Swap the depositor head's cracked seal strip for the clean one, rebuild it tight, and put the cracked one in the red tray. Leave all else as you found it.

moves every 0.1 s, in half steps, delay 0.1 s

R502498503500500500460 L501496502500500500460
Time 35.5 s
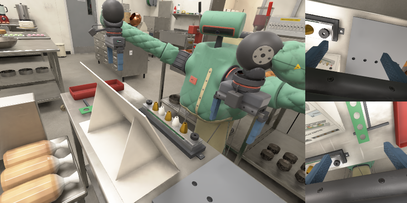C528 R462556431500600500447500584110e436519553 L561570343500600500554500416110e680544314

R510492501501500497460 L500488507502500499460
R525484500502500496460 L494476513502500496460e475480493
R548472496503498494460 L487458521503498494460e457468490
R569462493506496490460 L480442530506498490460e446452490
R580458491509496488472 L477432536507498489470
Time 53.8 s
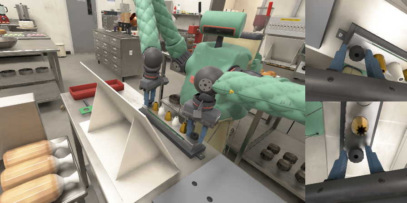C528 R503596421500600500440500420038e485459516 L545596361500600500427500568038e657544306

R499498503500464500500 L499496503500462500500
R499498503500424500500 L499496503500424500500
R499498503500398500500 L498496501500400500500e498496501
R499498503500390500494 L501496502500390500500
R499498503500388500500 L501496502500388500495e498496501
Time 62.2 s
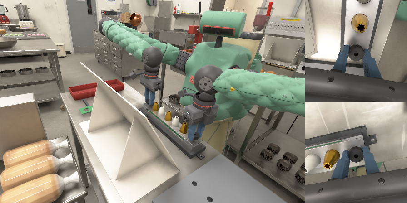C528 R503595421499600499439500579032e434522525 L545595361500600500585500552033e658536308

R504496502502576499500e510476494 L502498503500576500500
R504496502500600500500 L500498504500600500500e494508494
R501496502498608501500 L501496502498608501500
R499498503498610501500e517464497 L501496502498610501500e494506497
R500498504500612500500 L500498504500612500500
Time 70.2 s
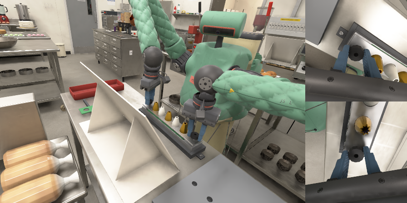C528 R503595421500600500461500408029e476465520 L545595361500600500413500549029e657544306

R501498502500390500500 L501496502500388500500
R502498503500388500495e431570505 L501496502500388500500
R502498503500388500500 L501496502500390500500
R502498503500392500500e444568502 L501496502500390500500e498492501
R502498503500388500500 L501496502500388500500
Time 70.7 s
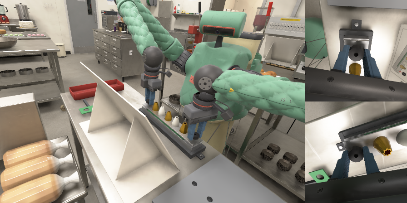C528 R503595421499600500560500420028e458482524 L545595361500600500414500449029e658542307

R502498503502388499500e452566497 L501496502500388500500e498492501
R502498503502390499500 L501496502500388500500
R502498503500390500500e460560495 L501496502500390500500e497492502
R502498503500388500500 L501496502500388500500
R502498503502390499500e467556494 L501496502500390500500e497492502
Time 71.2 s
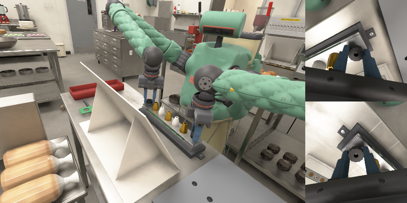C528 R503595421499600500599501512028e446498525 L545595361500600500501500400029e658540307

R502498503502388499500 L501496502500388500500
R501498502500388500500e473554493 L501496502500388500500e497492502
R501498502500392500500 L501496502500390500500
R499498503502388499500e477552492 L499496503498388501500e496488500
R500500504502390499500 L499496503498390501500
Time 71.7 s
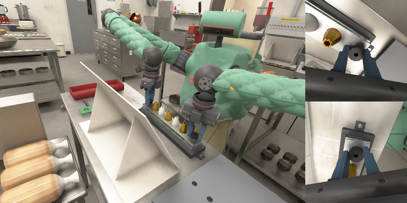C528 R503594421499600500539501592028e439511526 L545595361500600500588500452029e658538308

R502500503500388500500e482548492 L501496502501388502500e497492502
R501500502500392500500 L501498502501392502500
R501498502500414500500e489536488 L502496503500414500500
R501498502500438500500 L501496502500438500500
R502494503500466500500 L501492502500466500500
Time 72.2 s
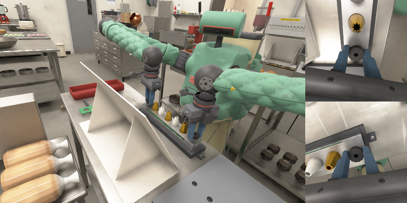C528 R503594421500600500446500584028e434522525 L545595361500600500589500545029e659536308

R502492503 L501490502
R501492502
R501496502500500500500
L500496504
hold
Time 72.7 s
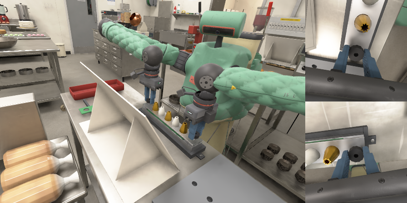C528 R503594421500600500434500575028e434523525 L545594361500600500582500558029e659535309

hold
hold
R497480502 L501480497
R488464500 L499464487e500488504
R458474492 L493472456
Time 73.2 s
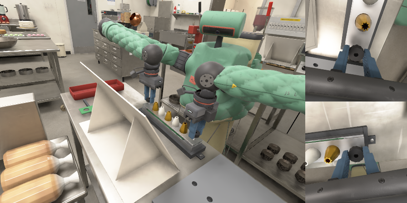C528 R503591421500600500434500575028e434523525 L545591361500600500582500557029e659535309

R428496486e492518518 L485496426
R424534484e488534511 L485532421
R442562487e485546502 L489560437
R471574494e486548492 L495572466e493542488
R494566501e489540488 L500568491e490538490
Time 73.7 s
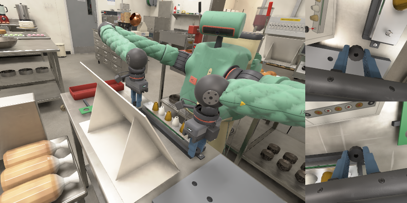C528 R487599417500600500434500575028e432528529 L541598343500600501582499558029e663540308

R502548503e491530489 L502550503
R502528503498500501516 L500528504498500501515
L500510504
R500502504
hold
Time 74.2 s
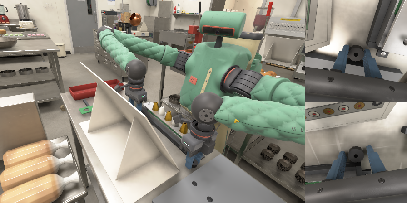C528 R487608417500600500434500575044e430534528 L541609343500600500582500557041e662546307

R501498502
hold
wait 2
R501494502 L501494502
R501486502e499494494 L501486502e492490498
R499476503e499482494 L501474502e492478498
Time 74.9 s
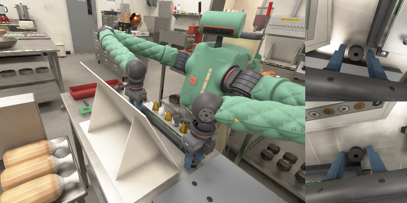C528 R487608417500600500434500575044e430534528 L541608343500600500582500558044e662546307

R500464504e499472494 L500464504e492464498
R502456503e499468494 L500456504e492458498
R501446502e500462493 L501446502e492456498
R501448502e500460493 L501446502e492456498
R501454502e499462494 L501452502e492456498
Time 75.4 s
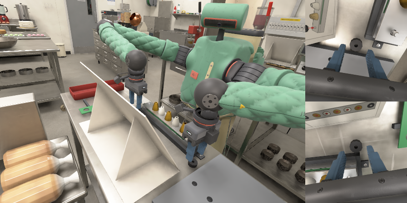C528 R486597417500600500434500575044e430524528 L541597343500600500582500557044e662537307

R501454502e499464494 L501454502e492454498
R499456503e499466494 L499456503e492454498
R500458504e499466494 L500458504e490458499
R502458503e499466494 L502458503e492460498
R501456502e498466492 L501456502e492458498
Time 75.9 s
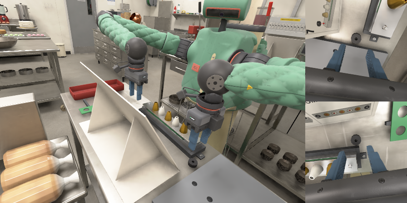C528 R486586417500600500434500575044e430513529 L541586343500600500582500557044e662525307

R501456502e498464492 L501454502e492454498
R502454503e499462494 L501454502e490454499
R500454504e499462494 L500452504e490454499
R499454503e499464494 L500452504e490454499
R501458502e498468492 L501458502e492458498
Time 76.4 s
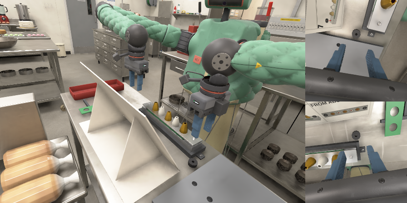C528 R486574417500600500434500575044e430501529 L541574343500600500582500557044e662514307

R501456502e500464491 L501456502e492458498
R502460503e498466492 L502458503e490458499
R502460503e498468492 L502460503e489458497
R499464503e498468492 L499464503e489456497
R499474503e498476492 L499474503e489464497
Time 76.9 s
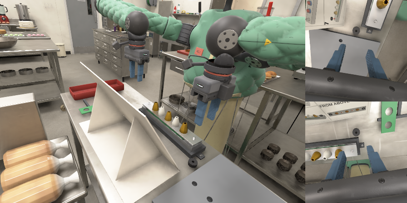C528 R487563417500600500434500575044e430490528 L541563343500600500582500557044e663503307

hold
L502494503
hold
hold
hold
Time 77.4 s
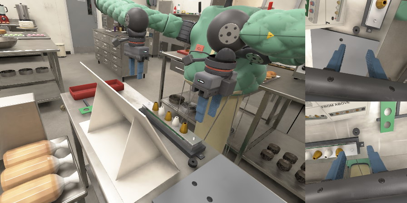C528 R486561417500600500434500575044e430486528 L541561343500600500582500557044e662499307

R499510514500516500500 L496500514500520500526
R497526527500534500500 L492506526500542500500
R495550544500556500500 L488512539500566500500e464484493
R494566559500574500500 L485516550500584500500e452482493
R493574564499584498500 L481518555500596500500e444484491
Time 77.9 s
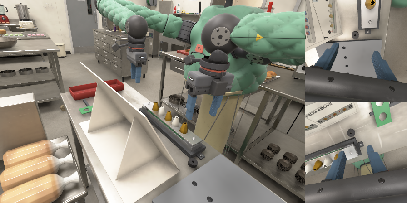C528 R486570423500600500461500592044e429489532 L539564349500600500597500523070e659497306

R493568560499578498500 L482520554500596500500e442486492
R496552546500562500500 L483520556500598500500e442484492
R498532529500540500500 L485520555500598500500e439486494
R500514516500520500500 L483520556500600500500e433490492
R501502506 L482520554500598500500e430494494
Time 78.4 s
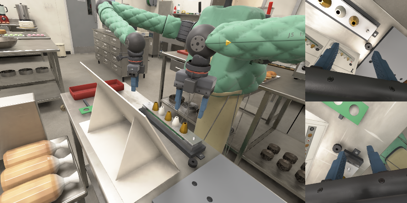C528 R484584435500600500516500599044e428496543 L534570363500600500577500436070e645493304

L480520553500596500500e430494494
L481520555500598500500e429492497
L483520558500600500500e427494498
L483520558501600502500e428494502
L482520554500598500500e428496502
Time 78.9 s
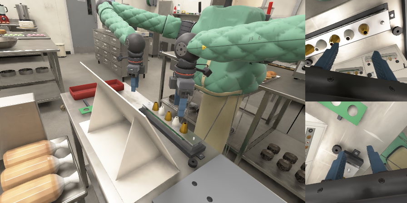C528 R484584435500600500517500599044e428496543 L529577378500600500495500400070e628491303

L482522554500598500500e422500505
L482530554500596500500e421508503
L483542551500588500500e421516503
L491560533500554500500e440528500
L498570513500520500500e458538499
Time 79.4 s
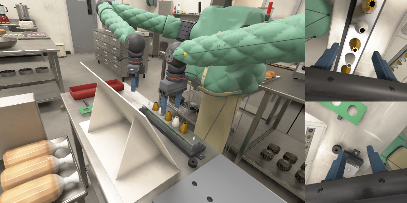C528 R484584435500600500517500599044e428496543 L524587391500600500421500439070e608491305

L502558503501504502500e477534497
L504538502
L501514502
L501502502500500500460
L499496503500500500460
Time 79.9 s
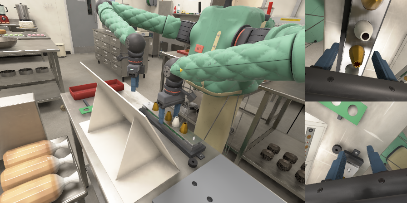C528 R484584435500600500517500599044e428496543 L524598391500600500418500442070e602497304

L499496503500500500460
L501496502500500500490
L501496502500500500490
L501496502500500500490
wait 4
L499486503
L500470504
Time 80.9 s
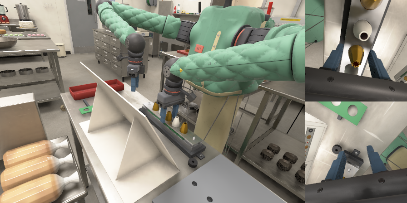C528 R484584435500600500517500599044e428496543 L524598391500600501418500442052e603497304

L502450503498500501500
R502498503 L503434501
L508430491e528470505
L521436476e551476501
L540460449e588502493
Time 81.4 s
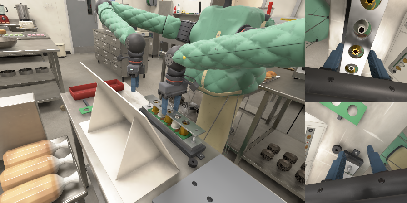C528 R484584435500600500517500599044e428496543 L525586390500600500418500443052e608492304

L558484423e620530489
L565494412500498500500e632540494
R503498498 L566496409e630544502
R513498490 L562496414e622550508
R525498479 L562494414e622550516
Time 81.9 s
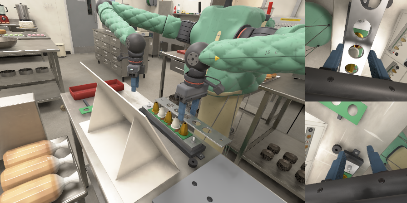C528 R484584435500600500517500599044e428496543 L539581370500600500418500442052e642498303

R544500464 L565496412e621554523
R560500447 L565496412e615554529
R567500441 L563494413
R567500441e512500396 L563494416
R567500441e519496392 L563494416
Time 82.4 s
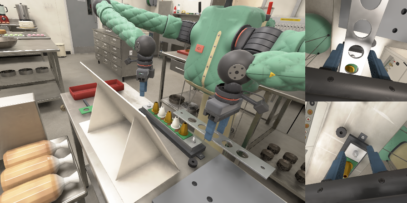C528 R497585423500600500517500599044e429496523 L556581346499600500418500443052e677514310

R563506445e520510399 L560494420
R545532463500500500500e513532421 L548494435
R521556484e506540450 L531494457
R506556499e502538471 L513494479
R501538502e498532485 L504494495
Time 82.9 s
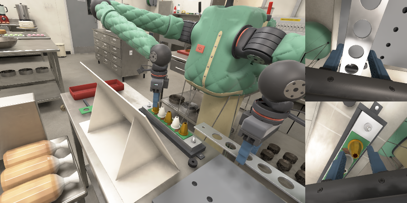C528 R511592410500600501517499599044e432499502 L570581327499600500418500442052e696526320

R499516503
R501502502
hold
R502496503500500500479
hold
